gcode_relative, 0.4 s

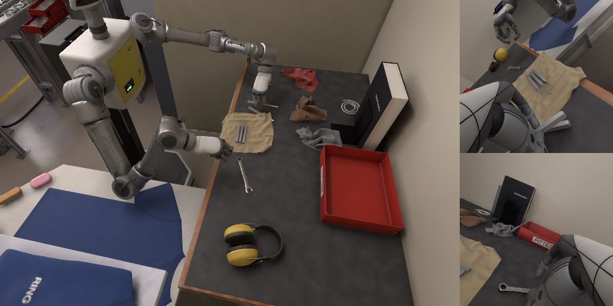R 608 -273 1023, 31 26 -91, 94 2 33, 8, tips 17 34 123, 18 69 124, 7 47 80, -11 44 71. L 690 112 966, 9 -1 -100, 9 100 0, 0, tips 18 -40 123, 19 -62 124, 7 -49 68, -11 -46 61. Base. Camera 775 -879 1820, -14 61 -78, 98 22 -1

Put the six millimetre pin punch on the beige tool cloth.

T1 G91 G1 X0.0 Y0.0 Z0.0 A0.0 B0.0 C0.0 S8.0
T2 G91 G1 X-4.9 Y-12.1 Z2.2 A-0.1 B0.2 C12.0 S0.0
T2 M100 (ring) 0.0 -0.4 -1.3
